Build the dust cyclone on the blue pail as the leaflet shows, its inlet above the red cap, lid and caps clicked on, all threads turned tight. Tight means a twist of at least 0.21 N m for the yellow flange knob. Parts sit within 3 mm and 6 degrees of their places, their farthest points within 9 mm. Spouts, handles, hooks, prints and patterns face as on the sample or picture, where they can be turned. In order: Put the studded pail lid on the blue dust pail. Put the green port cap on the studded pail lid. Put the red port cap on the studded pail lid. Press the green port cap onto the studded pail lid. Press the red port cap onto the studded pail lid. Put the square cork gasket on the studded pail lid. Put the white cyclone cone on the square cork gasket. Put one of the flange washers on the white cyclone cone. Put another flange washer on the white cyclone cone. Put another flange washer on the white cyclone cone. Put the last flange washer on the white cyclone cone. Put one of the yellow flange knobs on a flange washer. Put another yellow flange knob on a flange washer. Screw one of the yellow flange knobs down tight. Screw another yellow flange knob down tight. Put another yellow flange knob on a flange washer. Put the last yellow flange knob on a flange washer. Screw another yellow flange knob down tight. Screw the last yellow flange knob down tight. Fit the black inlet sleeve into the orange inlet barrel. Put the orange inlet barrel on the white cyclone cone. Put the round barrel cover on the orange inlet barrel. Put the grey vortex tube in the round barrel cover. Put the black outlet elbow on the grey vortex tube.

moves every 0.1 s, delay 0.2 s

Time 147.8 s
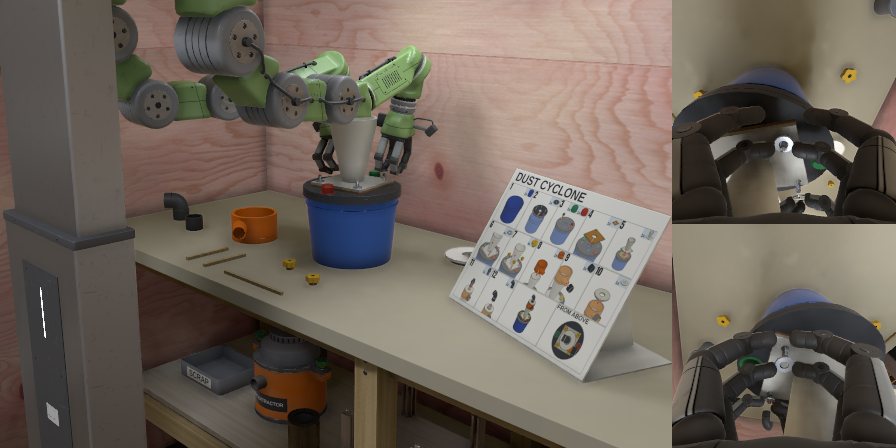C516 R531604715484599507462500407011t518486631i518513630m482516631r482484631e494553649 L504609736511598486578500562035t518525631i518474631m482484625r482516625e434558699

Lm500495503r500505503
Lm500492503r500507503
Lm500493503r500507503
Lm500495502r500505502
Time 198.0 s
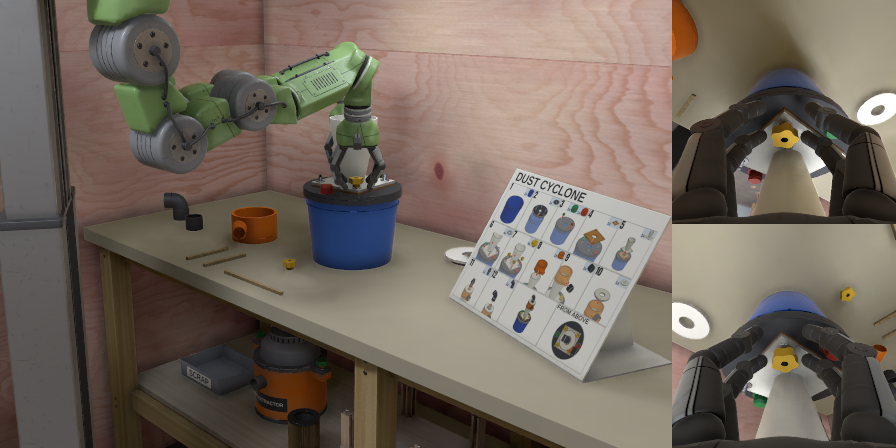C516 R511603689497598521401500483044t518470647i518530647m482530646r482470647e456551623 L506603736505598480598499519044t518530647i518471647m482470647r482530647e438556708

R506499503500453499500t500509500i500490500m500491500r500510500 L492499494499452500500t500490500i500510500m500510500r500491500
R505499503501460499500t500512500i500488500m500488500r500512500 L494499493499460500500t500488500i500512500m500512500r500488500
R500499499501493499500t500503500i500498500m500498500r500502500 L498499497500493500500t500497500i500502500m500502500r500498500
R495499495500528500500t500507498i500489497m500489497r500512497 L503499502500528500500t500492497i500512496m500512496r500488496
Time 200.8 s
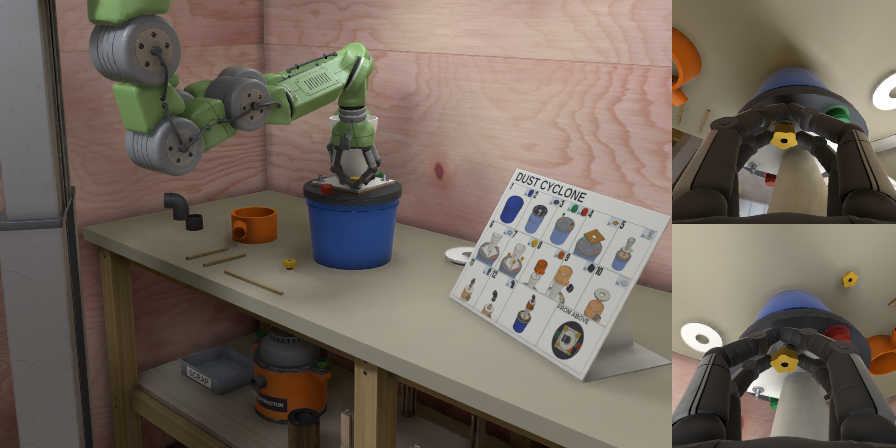C516 R509604689508598519407500538000t518489642i518505640m482521646r482479646e450552621 L509604736492598481593500463000t518510642i518496640m482480646r482521646e446553710

Rt500490502i500514503m500506500r500494500 Lm500493501r500506501
Rm500504500r500496500 Lt500503501
Rm500501500r500499500 Li500498500m500499500r500501500
Rt500501500i500500501
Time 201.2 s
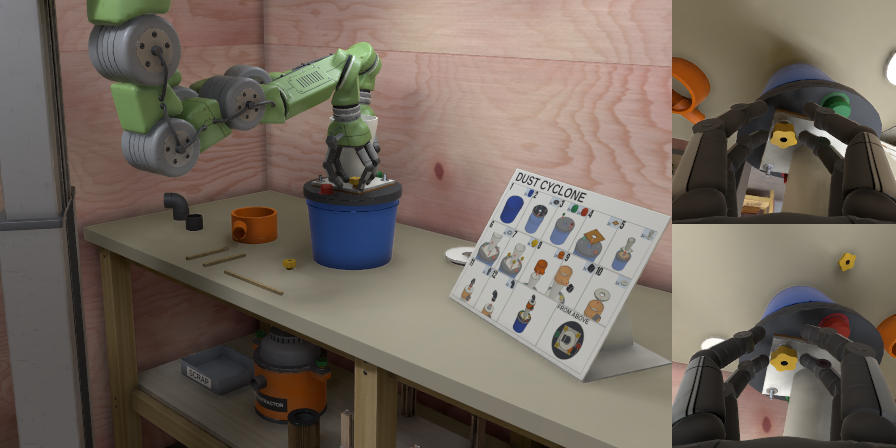C516 R508603689510598519411500545038t518473646i518526646m482527647r482473647e449552621 L509604735491598482589500455039t518528647i518473647m482473647r482527647e447553710

R501500498500490500500t500498500i500503500m500502500r500497500e505506501 L497499499500490499500t500503500i500497500m500498500r500503500e501499501
R503499496500472500500r500497500 L494499500500472499500t500502500i500498500
R505499496500459500500 L491499500500458500500
R507498498501455500500 L490499499499453500500r500501500
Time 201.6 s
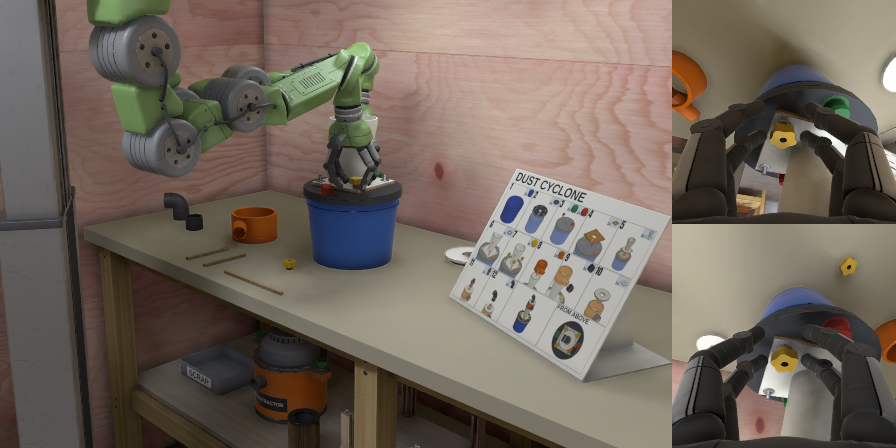C516 R509604689506598520404500527041t518471646i518528647m482528647r482471647e451553622 L508604736495598480596500473042t518529647i518471647m482472647r482529647e445553710

R507499499501454500500 L490500498499452500500
R508499501500453500500 L491499496500452500500
R507499503500453500500t500505500i500494500m500494500r500506500 L492499495500452500500t500494500i500506500m500506500r500494500
R506499503501454499500t500511500i500489500m500489500r500512500 L493499493499452500500t500488500i500511500m500511500r500489500
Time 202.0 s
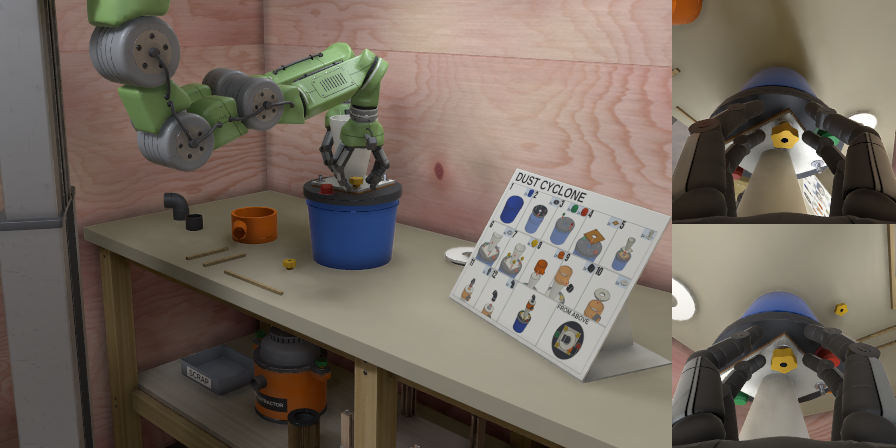C516 R512604689491598519409499459043t518470646i518530647m482529647r482470647e460551626 L505604735510598482590499544042t518529647i518471647m482471647r482529647e434556706

R502499501501475499500t500511500i500488500m500489500r500512500 Lt500491500i500508500m500509500r500491500
R497499497500512499500t500503499i500494498m500494498r500506498 L500499500500513501500t500492498i500511497m500511497r500489497
R493500494500538500500t500509496i500485494m500483493r500517493 L504500504501540501500t500486494i500521491m500522491r500477491
R492500494500546500500t500516492i500476488m500472486r500529486 L506499503500548500500t500481491i500529486m500530485r500468485
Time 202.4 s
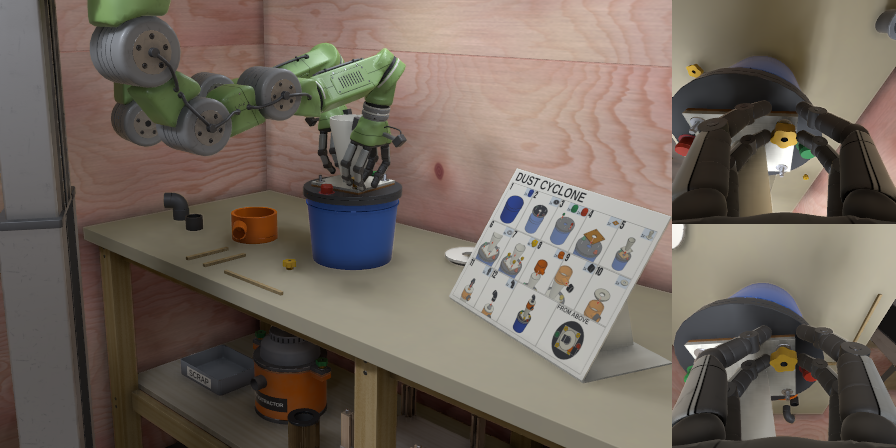C516 R513603690486598516425500434022t518481646i518519646m482521647r482478647e464549628 L504604734515598485572500570022t518519647i518481646m482479647r482522647e430556703

R491499495500547500500t500520491i500472486m500466483r500535483 L507498502500549500500t500486493i500521490m500528487r500471487
R491498497500547500500m500466482r500535482 L508498500500549500500t500495498i500508497m500525489r500474489
R491498499500547500500t500508496i500489494m500469485r500532484 L507498498501549499500t500498499i500504499m500522491r500477491
R491498500500547500500t500497501i500503502m500483494r500518493 L507498497501549499500t500507502i500493503m500511496r500488496
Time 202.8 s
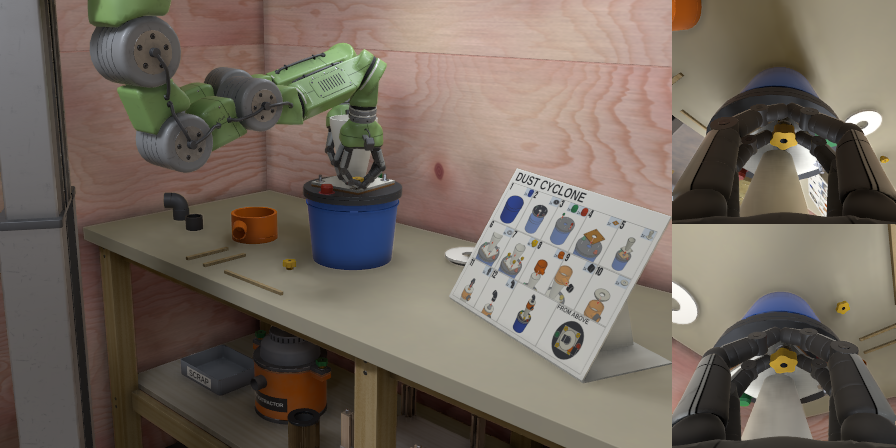C516 R510604688500598521400500498000t518492641i518502639m482520646r482479646e454553622 L507604736500598479600500504000t518508642i518497640m482480646r482520646e441553709

Rt500486505i500519507m500499500r500502500 L503498497500526499500t500514504i500482506m500500499r500499500
R501498498500489501500t500478505i500528508m500510501r500491501 L497498499500488499500t500521504i500474506m500491501r500509501
R505499497500462500500m500510501r500490501 L492499500500461500500t500516503m500490501r500510501
R507499498501453500500t500490501i500514502m500510500r500490500 L490499500500452500500m500490501r500510500
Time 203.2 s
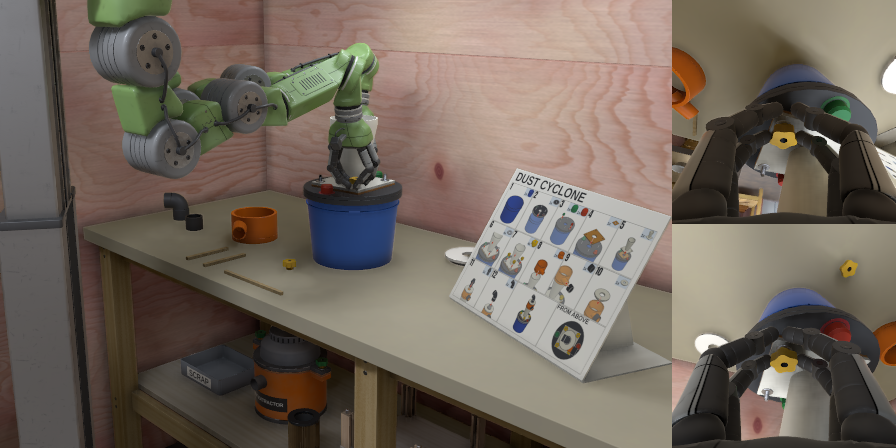C516 R509604689507598519406500535011t518484644i518511643m482521646r482478646e450553621 L509604735493598480594500466015t518518645i518487644m482478646r482521646e446553710

R507500499501453500500m500504500r500496500 L490499498500450500500t500502500m500496500r500504500
R508499500500454500500m500501500 L491500496500451500500i500499500r500500499
R507499502500453500500t500505500i500493500m500493500r500507500 L491500495500452500500t500494500i500506500m500507500r500493500
R506499504501453500500t500511500i500488500m500488500r500512500 L492499494499452500500t500489500i500512500m500512500r500488500
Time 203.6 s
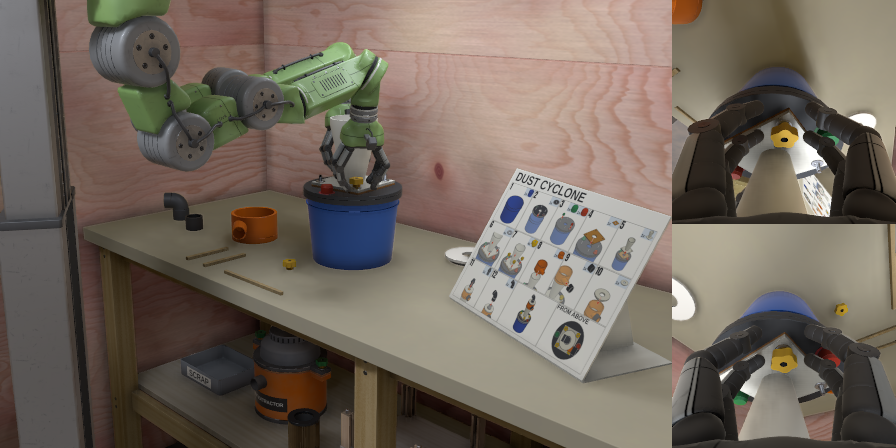C516 R512604689491598519409500460045t518469646i518530647m482531647r482469647e460551625 L505604735510598482590499544043t518530646i518471646m482469647r482531647e434555706

R502499502501474499500t500511500i500488500m500488500r500512500 L496499495499473500500t500488500m500512500r500488500
R497499497500512499500t500506501i500495500m500495500r500506500 L501499500500513500500t500496499i500505499m500506499r500495499
R493500494500538500500t500504501i500496500m500500499r500501500 L504499503500540501500t500490496i500515494m500516494r500484494
R492500494500547500500t500502499i500496499m500494498r500507498 L506499503500548501500t500484492i500525488m500527487r500472487
